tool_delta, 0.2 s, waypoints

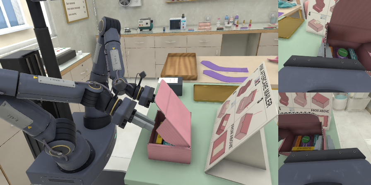R 8 390 531, 86 47 -21, -21 -5 -98, 16. L 93 430 733, 92 36 -19, -19 -3 -98, 2. Base. Camera 545, -3 45 89, 100 7 0

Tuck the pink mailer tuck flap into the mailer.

R511515498503487482500 L500500500500500500498 B500500500
